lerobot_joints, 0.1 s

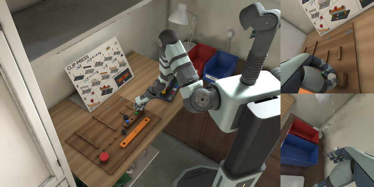R joints 171 67 44 117 79 -12 -45, 428 -349 317, 0 0 -100, 100 0 0, 81, tips 13 -10 103, 18 89 104, 3 90 105, -11 90 102. L joints 132 10 -1 133 42 13 76, 360 378 53, 0 0 -100, -19 -98 0, 10, tips 13 -26 104, 20 -48 106, 5 -50 105, -9 -34 51. Torso joints 755. Base. Camera -575 667 1091, 69 -21 -69, -30 -95 0
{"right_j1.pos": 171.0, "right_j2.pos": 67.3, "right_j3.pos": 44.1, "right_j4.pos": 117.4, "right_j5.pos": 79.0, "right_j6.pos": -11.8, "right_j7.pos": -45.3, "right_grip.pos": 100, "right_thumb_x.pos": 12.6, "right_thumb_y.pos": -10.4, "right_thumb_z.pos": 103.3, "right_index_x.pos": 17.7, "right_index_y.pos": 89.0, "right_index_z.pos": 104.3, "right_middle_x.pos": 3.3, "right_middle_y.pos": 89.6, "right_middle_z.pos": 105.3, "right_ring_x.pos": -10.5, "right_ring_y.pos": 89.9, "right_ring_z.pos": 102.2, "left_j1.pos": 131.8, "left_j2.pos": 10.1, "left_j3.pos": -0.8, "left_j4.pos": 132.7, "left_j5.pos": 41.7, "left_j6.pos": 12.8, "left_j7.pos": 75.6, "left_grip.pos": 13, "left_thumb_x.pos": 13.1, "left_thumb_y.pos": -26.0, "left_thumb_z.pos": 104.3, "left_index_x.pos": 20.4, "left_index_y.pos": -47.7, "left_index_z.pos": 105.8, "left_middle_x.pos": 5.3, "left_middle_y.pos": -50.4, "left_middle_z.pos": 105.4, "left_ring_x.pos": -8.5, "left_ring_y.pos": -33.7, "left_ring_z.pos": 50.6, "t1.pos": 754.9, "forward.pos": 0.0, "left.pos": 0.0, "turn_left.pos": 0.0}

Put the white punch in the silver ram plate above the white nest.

{"right_j1.pos": 171.0, "right_j2.pos": 67.4, "right_j3.pos": 44.1, "right_j4.pos": 117.4, "right_j5.pos": 79.1, "right_j6.pos": -11.8, "right_j7.pos": -45.3, "right_grip.pos": 100, "right_thumb_x.pos": 12.5, "right_thumb_y.pos": -10.3, "right_thumb_z.pos": 103.3, "right_index_x.pos": 17.8, "right_index_y.pos": 89.0, "right_index_z.pos": 104.3, "right_middle_x.pos": 3.3, "right_middle_y.pos": 89.6, "right_middle_z.pos": 105.3, "right_ring_x.pos": -10.6, "right_ring_y.pos": 89.9, "right_ring_z.pos": 102.2, "left_j1.pos": 132.9, "left_j2.pos": 10.0, "left_j3.pos": -0.8, "left_j4.pos": 133.1, "left_j5.pos": 41.7, "left_j6.pos": 12.2, "left_j7.pos": 75.3, "left_grip.pos": 0, "left_thumb_x.pos": 14.0, "left_thumb_y.pos": -36.3, "left_thumb_z.pos": 101.0, "left_index_x.pos": 18.9, "left_index_y.pos": -41.3, "left_index_z.pos": 103.6, "left_middle_x.pos": 5.1, "left_middle_y.pos": -44.7, "left_middle_z.pos": 102.6, "left_ring_x.pos": -8.5, "left_ring_y.pos": -34.7, "left_ring_z.pos": 48.6, "t1.pos": 754.9, "forward.pos": 0.1, "left.pos": 0.0, "turn_left.pos": 0.0}
